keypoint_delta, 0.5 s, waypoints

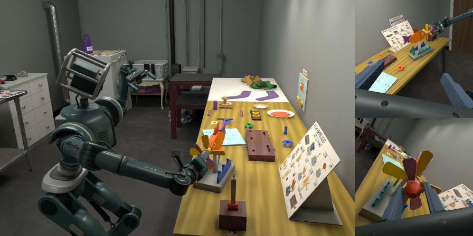R 82 531 1091, 43 0 90, 59 -76 -28, 38. L -189 368 1715, 60 27 -75, -77 44 -46, 110. Base. Camera 709, -1 32 95, 100 3 0

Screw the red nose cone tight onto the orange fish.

R499500501509491496492512504 L500500500 B500500500
